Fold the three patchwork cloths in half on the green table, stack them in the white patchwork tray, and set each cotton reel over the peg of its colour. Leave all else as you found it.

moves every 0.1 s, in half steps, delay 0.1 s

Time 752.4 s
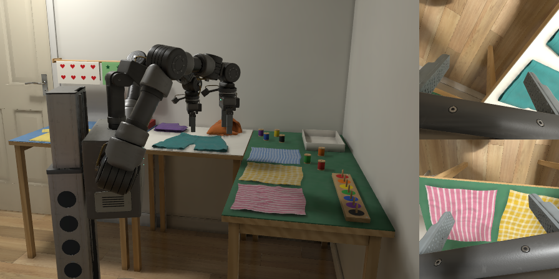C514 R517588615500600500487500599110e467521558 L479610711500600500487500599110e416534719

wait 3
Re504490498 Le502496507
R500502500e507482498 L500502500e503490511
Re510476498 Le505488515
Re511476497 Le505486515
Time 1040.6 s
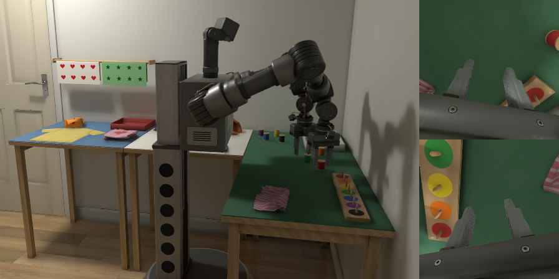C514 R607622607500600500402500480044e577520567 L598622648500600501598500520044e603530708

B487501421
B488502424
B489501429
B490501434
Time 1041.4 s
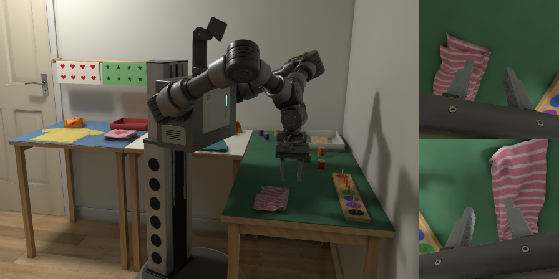C514 R570622569500600500402500519044e525520543 L578622610500600501598500481044e604530662

L500500503 B496501475
L500500503 B498501484
R503500503
hold
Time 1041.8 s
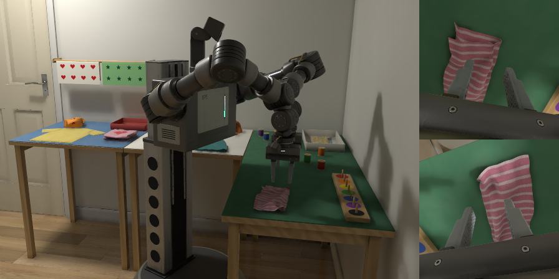C514 R562622565500600500403500525044e514520541 L573622605500600501597500475044e602530654

hold
hold
L499500501
hold
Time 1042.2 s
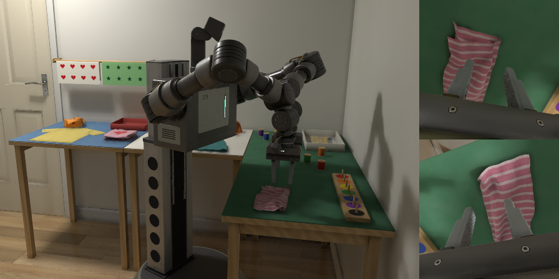C514 R563622564500600500403500525044e514520541 L573622605500600501597500475044e602530653

hold
B500500500
R500508500 L500508500
R500516497 L500516497
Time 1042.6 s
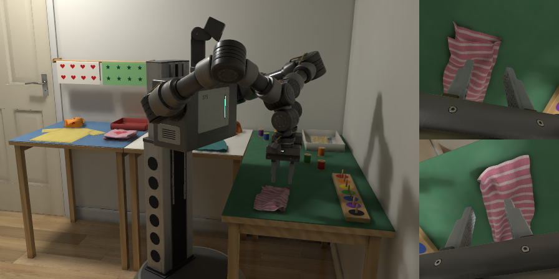C514 R563622564500600500403500525044e514520541 L573622605500600501597500475044e602530653

R500528497 L501528496
R501536496 L501536496
R501540496 L503540497
R501540496e511536488 L501540496
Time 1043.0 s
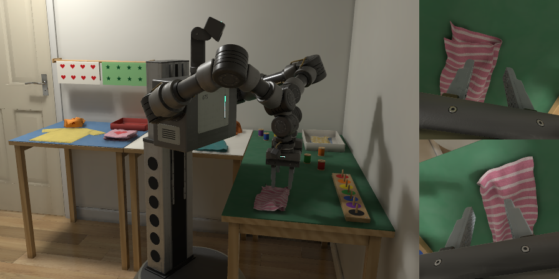C514 R563629564500600500403500525044e516525539 L573629604500600501597500475044e603535651

R500538497e509544484 L501538496
R500540497 L500540497
R500540497 L501540499
R499540499 L499540499
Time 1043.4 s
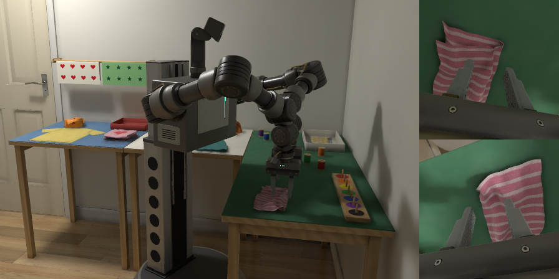C514 R563635563500600500403500525044e518531537 L574635604500600501597500475044e603539650

R497540500 L499540499
R497540500 L497538500
R499532499 L500532500
R499522501 L500522500
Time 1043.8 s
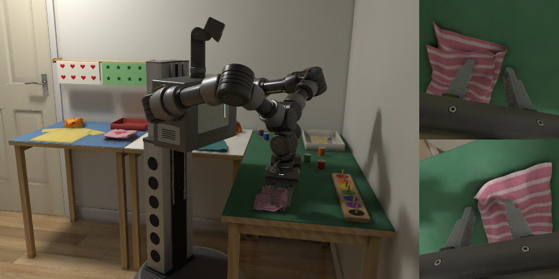C514 R563643563500600500403500525044e520537536 L573643603500600501597500475044e604545648

R499510501
hold
hold
R500500500 L500500500
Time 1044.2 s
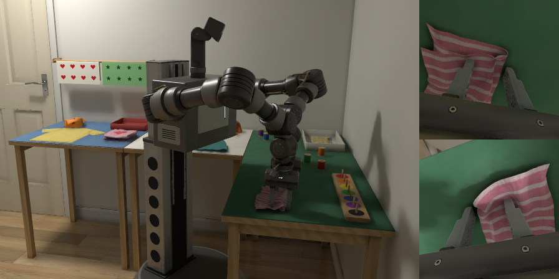C514 R562645563500600500403500525044e520539536 L573645603500600501597500475044e604547647

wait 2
R500502500
L500502500
R500504500 L500504500
R500504500 L500506500
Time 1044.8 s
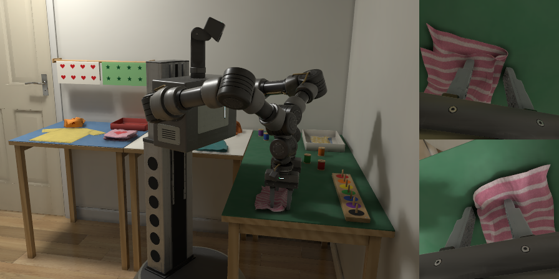C514 R562645563500600500403500525044e520539536 L573645603500600501597500475044e604547647

R500506500 L499506501
R500506500
L500506500
R500506500500500500496 L500506500500500500496
R499504501 L499504501
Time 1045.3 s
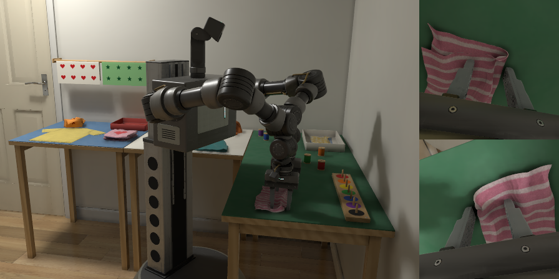C514 R562646563500600500403500525044e521540536 L573646603500600500597500475044e604548647

R499504501500500500494 L499504501500500500492
R500504500 L499504501
R500504500501500499495 L499504501500500500495
hold
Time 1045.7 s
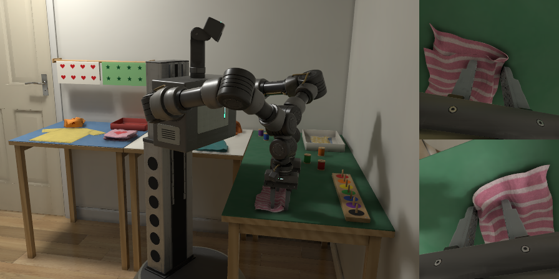C514 R562646563499600500403499525032e520540536 L573646604500600500597501475032e604548647

R500504500500500497495 L499504501499500499496
R499504501 L499506501
R499504501500500500496 L499504501500500500495
L497504500
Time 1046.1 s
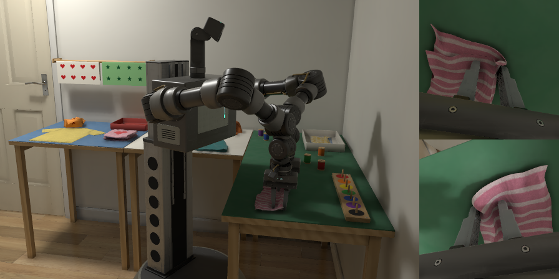C514 R561646563500600500403500525027e520539536 L572646604500600500597500475027e604548647

R500504500500500500496 L499504501500500500496
R497504500 L496506502
R499504499500500497495 L496504502500500500495
R497504500
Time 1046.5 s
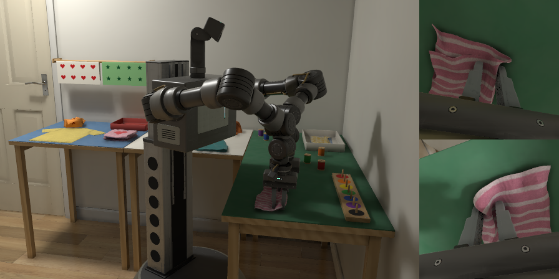C514 R561646563499600500403499525016e520539536 L572646604500600500597500475015e604548647

R500504500500500500496 L499504501500500500497
hold
R500504500500500500494 L499504501500500500494
R497504500501500499494 L496506502500500500494
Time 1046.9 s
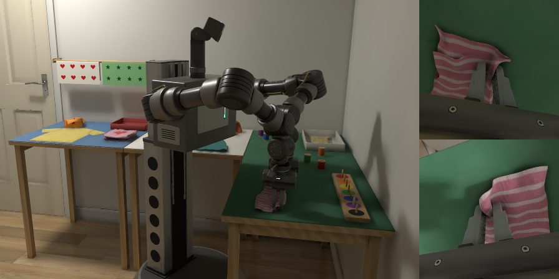C514 R560646564499600500403499525012e520539536 L571646604500600500597500475012e604548647

R496504499 L496504502
R494504500500500500500 L494504500
L496504502
R497506500
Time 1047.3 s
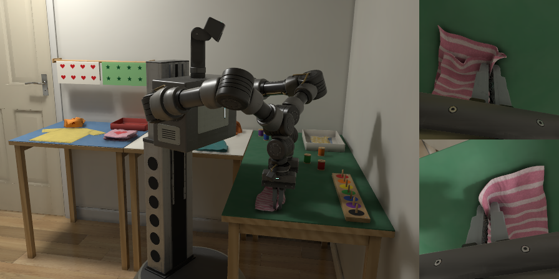C514 R560646564500600500403500525006e519539535 L571646604500600499597500475004e604548647

hold
R497504500
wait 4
R497496500 L497496500501500501500
R499486499 L497484500
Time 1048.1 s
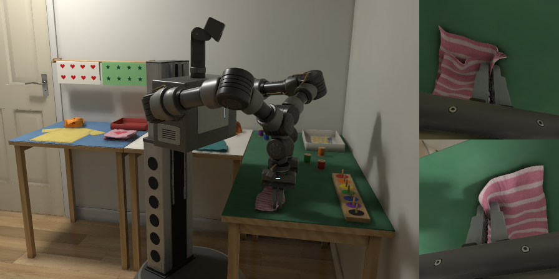C514 R560646564500600500403500525006e519539535 L571646604500600500597500475003e604548647

R497474497 L497474500
R496468499 L497466500500502500495
R494464500 L496464502
R495466503 L495466503
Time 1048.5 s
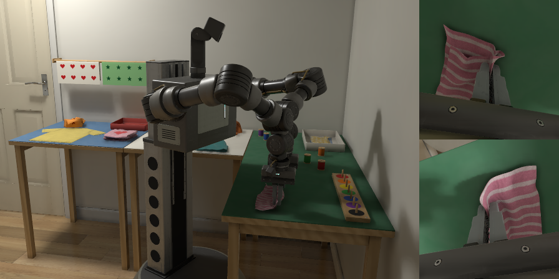C514 R559640564500600500403500525004e517535535 L570640604500600500597500474002e603544648

R494464500 L495466503
R493464502 L495466503
R492466500 L493466505
R492468503 L492466503
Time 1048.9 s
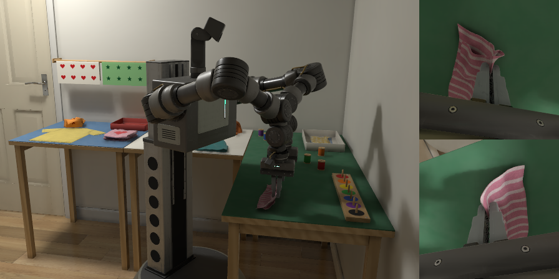C514 R558634564500600500403500525004e515531535 L569634605500600500597500474002e603540649

R493474502 L493472505
R496480502 L496480502
R497490500
hold
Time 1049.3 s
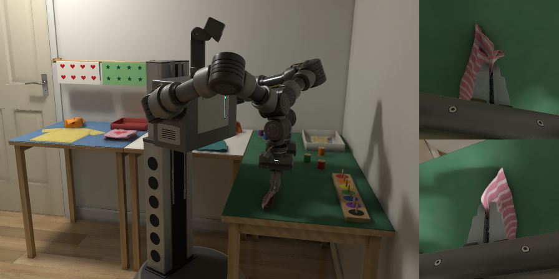C514 R557629564500600500403500525004e513528534 L568629605500600500597500474002e603537650

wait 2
L499500501
R501492501e500488506 L499492501
R501480501 L501480501
R504464501 L504464501
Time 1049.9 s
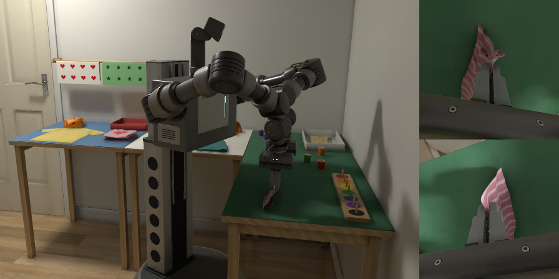C514 R557628564500600500403500525004e513526535 L568628605500600500597500474002e603535650

R504450501 L506452502e492460515
R507442504 L507444504501498499500
R510440509 L514442505
R514446515500502500500 L520448507500502500500e497458527
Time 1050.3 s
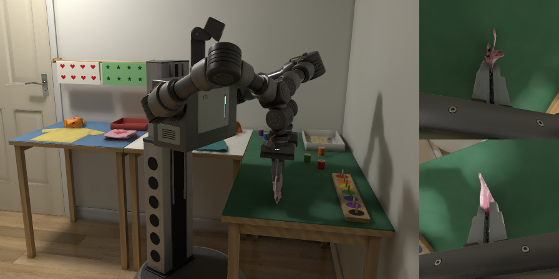C514 R558619565500600500403500525004e511521536 L569620606500600500597500475002e602530653

R520458520501510499500 L529458507500506500500e493452529
R520470523501518499500 L530472508501512499500e492458525
R518478524503524497500 L532480507501516499500e496470520
R518482524503526497500 L533484508500520497500
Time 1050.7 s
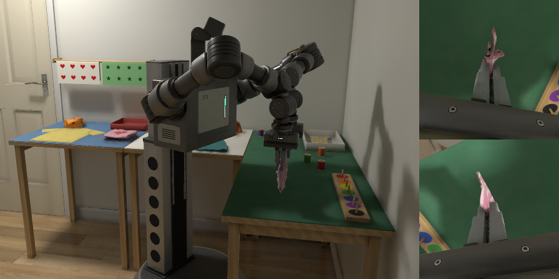C514 R562611569501600501406501534004e511517540 L575612607501600501595499469002e600520658

R523486528503526497500 L539486510500522497500
R523488531503524497500 L548490513501524496500
R523488531503524497500 L555488514501526496500
R523488531503524497500 L559488515500526494500
